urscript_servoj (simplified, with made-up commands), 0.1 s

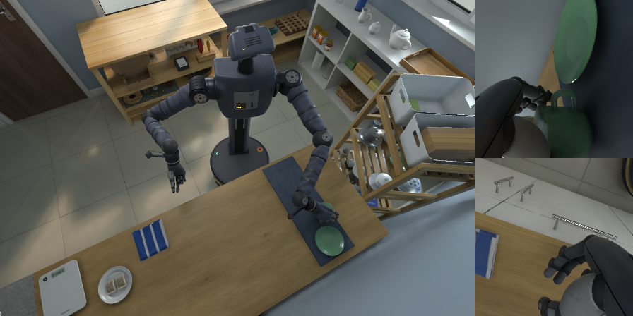R joints -1 61 7 127 -128 83 29, 495 -396 150, 94 0 -33, -33 0 -94, 24, tips 15 27 124, 24 66 125, 6 66 126, -10 40 66, -22 39 59. L joints 74 24 -91 58 29 -95 62, 664 337 53, -29 55 -78, -83 -56 -9, 95, tips 15 9 124, 21 -100 126, 4 -102 126, -13 -103 122, -28 -101 104. Torso joints 714. Base. Camera 887 -145 1201, -45 6 -89, 12 99 1
right: servoj([-0.0130, 1.0578, 0.1268, 2.2234, -2.2321, 1.4436, 0.5080])
right: rq_move(191)
right: set_thumb([0.015, 0.027, 0.124])
right: set_index([0.024, 0.066, 0.125])
right: set_middle([0.006, 0.066, 0.126])
right: set_ring([-0.010, 0.040, 0.066])
right: set_little([-0.022, 0.039, 0.059])
left: servoj([1.2985, 0.4108, -1.5798, 1.0069, 0.5078, -1.6605, 1.0756])
left: rq_move(2)
left: set_thumb([0.015, 0.009, 0.124])
left: set_index([0.021, -0.100, 0.126])
left: set_middle([0.004, -0.102, 0.126])
left: set_ring([-0.013, -0.103, 0.122])
left: set_little([-0.028, -0.101, 0.104])
set_torso([0.714])
set_base([0.000, 0.000, 0.0000])

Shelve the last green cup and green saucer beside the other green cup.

right: set_thumb([0.015, 0.028, 0.124])
right: set_middle([0.006, 0.067, 0.126])
right: set_little([-0.021, 0.039, 0.059])
left: rq_move(25)
left: set_thumb([0.015, 0.003, 0.125])
left: set_index([0.021, -0.100, 0.125])
left: set_middle([0.004, -0.098, 0.126])
left: set_ring([-0.013, -0.100, 0.122])
left: set_little([-0.028, -0.100, 0.105])
